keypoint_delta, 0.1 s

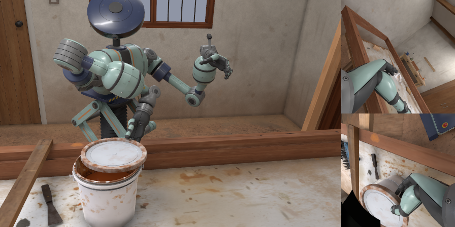R -127 531 927, -17 5 -98, -22 97 8, 30, tips 15 24 125, 21 69 125, 4 69 125, -12 70 122. L 203 358 1285, -45 9 -89, -89 -17 43, 96, tips 15 12 123, 21 -106 124, 4 -106 125, -13 -107 122. Camera 719, 2 41 91, 100 -4 0

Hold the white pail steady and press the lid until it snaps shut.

R510503519489498502497491499t500500500i500500500m500500500r500500500 L500500500500500500500500500
